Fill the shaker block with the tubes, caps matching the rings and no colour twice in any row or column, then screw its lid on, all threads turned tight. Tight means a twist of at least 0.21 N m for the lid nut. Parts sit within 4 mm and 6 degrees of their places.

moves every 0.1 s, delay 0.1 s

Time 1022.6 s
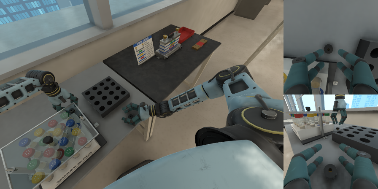C554 R481647320403523496496500600042t518471631i519529632m481529631r481471631e586579317 L403642330500600500561500579033t519525631i519475631m481476631r481525631e399561258

R497492499501500485500
R496490499501500481500
R495488499502500479500
R495487499502500476500
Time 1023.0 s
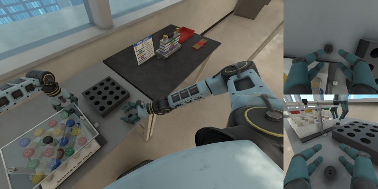C554 R480645320408538496496500600042t518471631i519529632m481529631r481471631e588575317 L403642330500600500561500579033t519525631i519475631m481476631r481525631e399561258

R495487498502500475500
R495487498501500473500
R494487498501500472500
R494488498502500471500
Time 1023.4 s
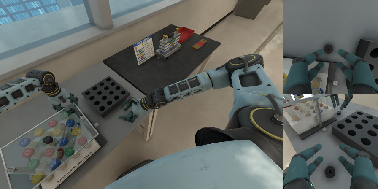C554 R479642320422563497496500600042t518471631i519529632m481529631r481471631e588569318 L403642330500600500561500579033t519525631i519475631m481476631r481525631e399561258

R494492498502500471500
R495496498502500470500
R495500498502500471500
R495502498502500471500
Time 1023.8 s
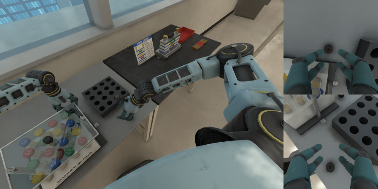C554 R477640320447585498496500600042t518471631i519529632m481529631r481471631e578563324 L403642330500600500561500579033t519525631i519475631m481476631r481525631e399561258

R495502499502500473500
R496502499502500474500
R497502499502500476500
R497502498502500478500
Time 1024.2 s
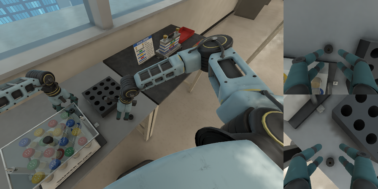C554 R476641320476597499496500600042t518471631i519529632m481529631r481471631e562560329 L403642330500600500561500579033t519525631i519475631m481476631r481525631e399561258

R497502499501500481500
R498501498501500484500
R499501499
R500500499501500495500
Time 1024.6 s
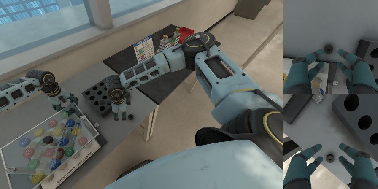C554 R476642320498600500496500600042t518471631i519529632m481529631r481471631e549558330 L403642330500600500561500579033t519525631i519475631m481476631r481525631e399561258

hold
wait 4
R501500499
hold
hold
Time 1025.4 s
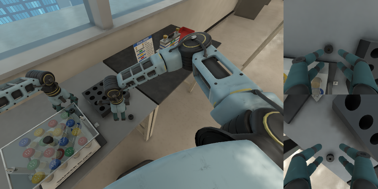C554 R476642320500600500496500600042t518471631i519529632m481529631r481471631e546558329 L403642330500600500561500579033t519525631i519475631m481476631r481525631e399561258

R517506500t500506500i500494500m500495500r500504501 L497507499t500494500i500504500m500504500r500495500
R530512500 L493515500
R535520500t500506500i500494500m500495500r500505500 L492523500t500494500i500504500m500504500r500495500
R529524500t500506500i500494500m500495500r500506500 L495525500t500494500i500504500m500504500r500495500
R518522500t500506500i500494500m500495500r500506500 L497521500t500494500i500504500m500504500r500495500
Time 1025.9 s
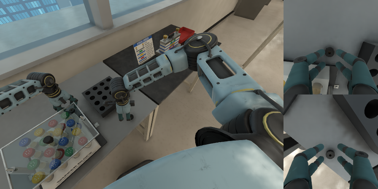C554 R483645320500600501496499600031t518476631i519524632m481525631r481475631e552559330 L401646331500600500561500579024t519519631i519479631m481479631r481521631e400563259

R509517500t500506500i500494500m500495500r500506500 L498515499t500494499i500504500m500504500r500495500
Rt500506500i500494500m500495500r500506500 L499508499t500494499i500504500m500504500r500495500
R500504499t500506500i500494500m500495500r500506500 Lt500495500i500504500m500504500r500495500
Rt500506500i500494500m500495500r500506500 Lt500496500i500504500m500504500r500495500
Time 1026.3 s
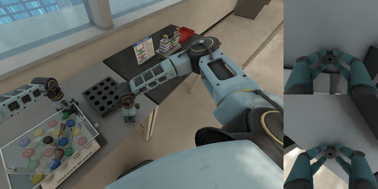C554 R487652320500600500496500600017t518484631i519517632m481519631r481481631e555562329 L400652331500600500561500579013t519512631i519483631m481483631r481515631e402567260

Rt500506500i500494500m500495500r500506500 Lt500496500i500504500m500504500r500495500
Rt500506500i500494500m500495500r500506500 Lt500495500i500504500m500504500r500495500
Rt500506500i500494500m500495500r500506500 Li500504500m500499500r500495500
Rt500505500i500494500m500497500r500503500 Lt500499500i500499500m500501500r500499500
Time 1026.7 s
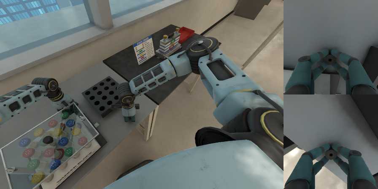C554 R487652320500600500496500600004t518491632i519511632m481514631r481488631e554562330 L400652331500600500561500579004t519507631i519487631m481486631r481510631e402567260

R501500499t500504498i500494497m500495498r500506497 Lt500496497i500507497m500508496r500492496
Rt500507495i500488493m500487494r500513493 L501495499t500492495i500514494m500517493r500486492
Rt500511493i500482489m500481490r500519490 L501490499t500489494i500518492m500521491r500482490
Rt500509495i500485492m500484492r500517492 L501482499t500493496i500512494m500516493r500486492
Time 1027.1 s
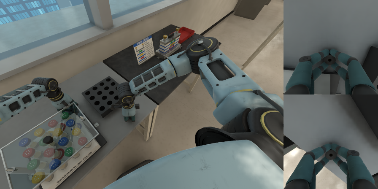C554 R487652320500600500496500600000t519494631i519507631m481512631r481490631e554562329 L400652331500600500561500579000t519504630i519491630m481488630r481507630e402567260

Rt500506497i500488494m500488495r500513494 L501476498t499495498i500508496m500509496r500491496
R500495499 L501470498
R500490499 L501465498
R500484499m500488495 L500461497
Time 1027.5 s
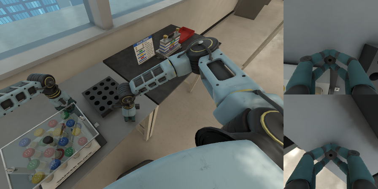C554 R487652320500600500496500600000t519495630i519506630m481511630r481490631e554562329 L400645331500600500561500579000t519504629i519491629m481492629r481505629e400563258

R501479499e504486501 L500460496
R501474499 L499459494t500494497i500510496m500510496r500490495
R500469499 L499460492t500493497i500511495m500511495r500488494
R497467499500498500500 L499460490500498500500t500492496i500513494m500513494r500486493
